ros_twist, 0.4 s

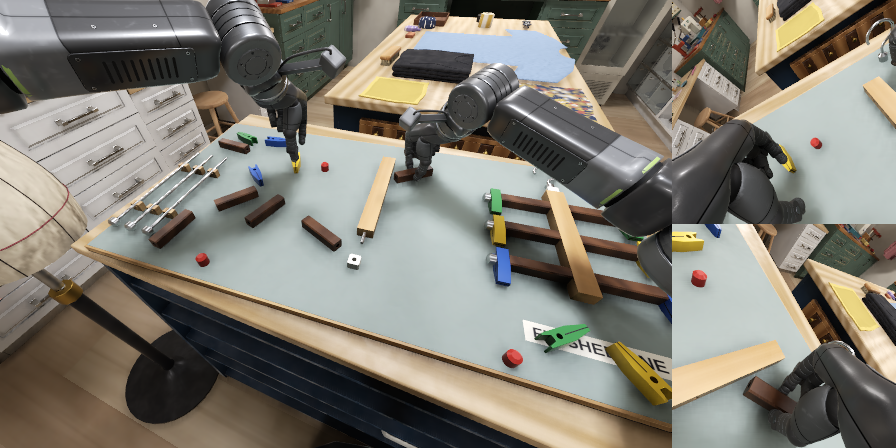R 680 -80 33, 0 0 -100, 91 41 0, 6, tips 15 32 124, 15 61 125, 6 45 63, -10 42 56, -22 42 51. L 618 156 117, 0 -1 -100, -100 0 0, 27, tips 15 -18 125, 15 -76 126, 6 -43 74, -10 -40 66, -22 -39 59. Base. Camera 159 12 390, 69 11 -72, 14 -99 -2

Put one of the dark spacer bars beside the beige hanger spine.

right_twist: {linear: {x: -0.027, y: 0.004, z: 0.068}, angular: {x: 0.00, y: -0.02, z: -0.13}}
right_gripper: {position: 0.000}
right_thumb: {thumb_x: 0.000, thumb_y: 0.000, thumb_z: 0.000}
right_index: {index_x: 0.000, index_y: 0.000, index_z: 0.000}
right_middle: {middle_x: 0.000, middle_y: 0.000, middle_z: 0.000}
right_ring: {ring_x: 0.000, ring_y: 0.000, ring_z: 0.000}
right_little: {little_x: 0.000, little_y: 0.000, little_z: 0.000}
left_twist: {linear: {x: 0.000, y: 0.000, z: 0.000}, angular: {x: 0.00, y: 0.00, z: 0.00}}
left_gripper: {position: 0.027}
left_thumb: {thumb_x: 0.000, thumb_y: 0.000, thumb_z: 0.000}
left_index: {index_x: 0.000, index_y: 0.000, index_z: 0.000}
left_middle: {middle_x: 0.000, middle_y: 0.000, middle_z: 0.000}
left_ring: {ring_x: 0.000, ring_y: 0.000, ring_z: 0.000}
left_little: {little_x: 0.000, little_y: 0.000, little_z: 0.000}
cmd_vel: {linear: {x: 0.000, y: 0.000}, angular: {z: 0.000}}
